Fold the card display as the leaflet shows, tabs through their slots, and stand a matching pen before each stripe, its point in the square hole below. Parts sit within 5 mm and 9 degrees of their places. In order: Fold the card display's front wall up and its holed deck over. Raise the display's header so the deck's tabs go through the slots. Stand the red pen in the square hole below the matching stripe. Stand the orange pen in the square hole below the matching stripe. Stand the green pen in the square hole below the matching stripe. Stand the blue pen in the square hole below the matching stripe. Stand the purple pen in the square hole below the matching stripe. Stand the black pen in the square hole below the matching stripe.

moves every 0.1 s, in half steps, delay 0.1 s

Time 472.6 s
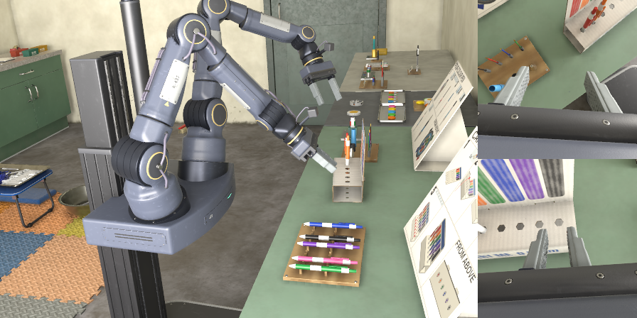C520 R557638585567573489480503402023e470534573 L568609666530585456418500442070e479529678

R478506383508500535500
R478506386508500535500
R480506380507502536500
R479508377507502539500
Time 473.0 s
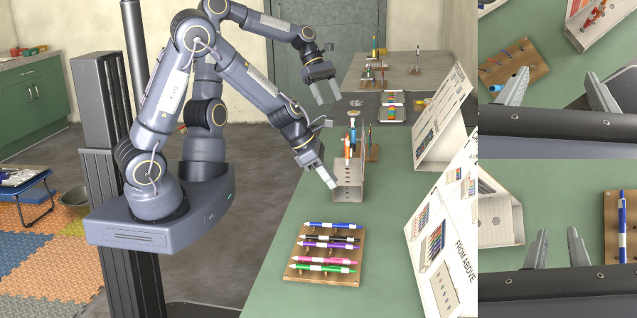C520 R553639560546589494478504402023e473534538 L568609666531585456418500442070e479529678

R478508379508500537500
R479508377508500537500
R478508379508500537500
R479508381506502538500
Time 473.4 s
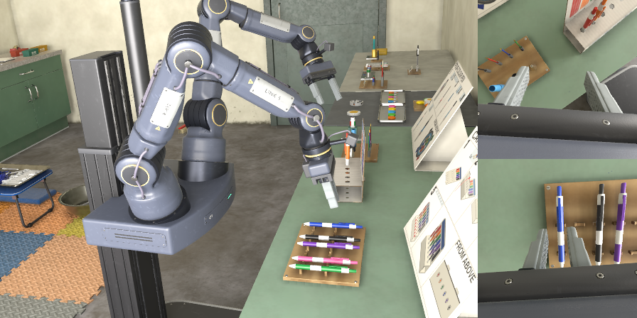C520 R549641534519598500476504403023e473541519 L568609666531585456418500442070e479529678

R480508380506502538500
R480510380507502539500
R479512384507502539500
R479514389506500541500
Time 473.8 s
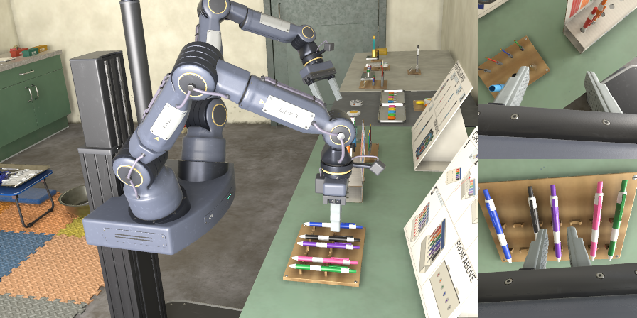C520 R545642511494600505474503403023e478549511 L568609666531585456418500442070e479529678

R482518411505500535500
R487520439503502527500
R492512470501502514500
hold
